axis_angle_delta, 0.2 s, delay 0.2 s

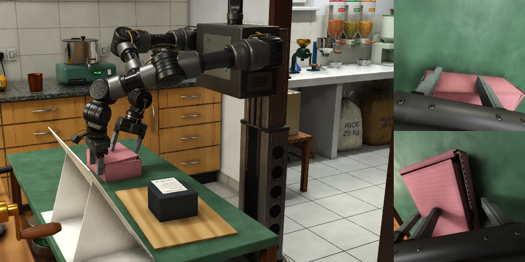R 535 -3 70, 35 1 -94, -94 -3 -35, 86. L 663 60 45, 1 -21 -98, 3 -98 21, 70. Base. Camera 1121 1677 618, -46 -85 -26, -88 47 0

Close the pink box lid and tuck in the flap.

right position: 0.0 0.0 -1.3; rotation: 0.14 0.99 -0.08 0.5
left position: 0.1 0.0 0.0
base: 0.0 0.0 0.0
